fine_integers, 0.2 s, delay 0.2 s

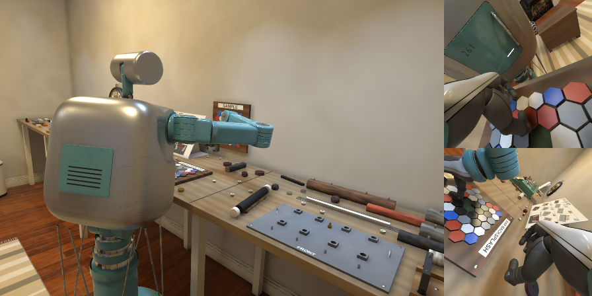R 543 -220 115, 2 4 -100, 54 84 4, 23, tips 16 21 106, 16 73 108, 6 43 74. L 349 -20 20, -4 0 -100, 100 -3 -4, 21, tips 17 -21 107, 17 -71 108, 7 -44 65. Base. Camera -766 -557 446, 95 20 -22, 22 -98 5
54265,-22036,11463,8763,30053,632,2271,1621,2054,10628,1640,7328,10808,625,4322,7439,34851,-1968,1952,-22319,-21642,453,2099,1673,-2139,10674,1683,-7108,10798,663,-4368,6528,0,0,0

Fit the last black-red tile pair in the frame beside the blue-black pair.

54251,-22053,11467,8763,30054,632,2276,1615,2062,10619,1636,7334,10802,625,4324,7451,34888,-1759,3562,-22228,-21738,451,2261,1673,-2118,10676,1640,-7288,10788,663,-4329,7304,7,-8,2
